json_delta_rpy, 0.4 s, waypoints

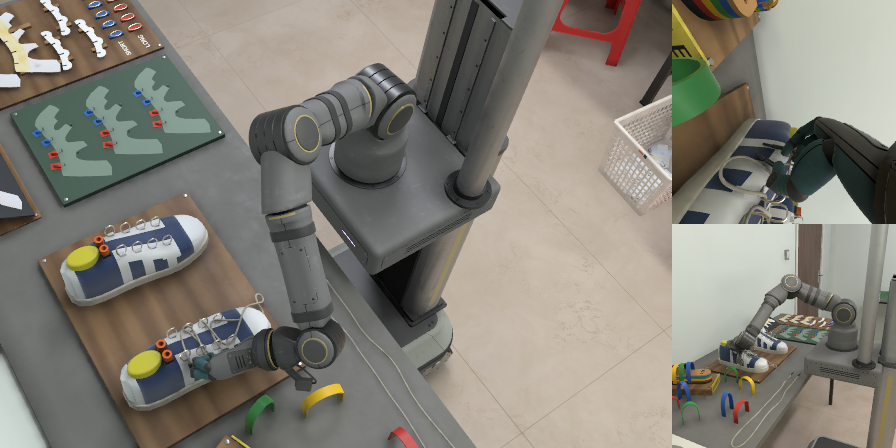R 513 186 902, 18 -67 -72, 97 0 24, 4, tips 15 27 91, 15 52 92, 5 36 62. Base. Camera 720 670 2103, -37 -41 -83, -82 56 9

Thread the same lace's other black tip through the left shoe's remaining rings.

{"arm": {"position": {"x": 3.0, "y": -10.3, "z": -11.1}, "rotation": {"roll": -2.7, "pitch": 4.5, "yaw": 3.8}, "grip": 0.02, "thumb": {"thumb_x": -0.5, "thumb_y": 2.0, "thumb_z": 0.0}, "index": {"index_x": 0.5, "index_y": -4.0, "index_z": 0.0}, "middle": {"middle_x": 0.0, "middle_y": 0.1, "middle_z": 0.2}}}
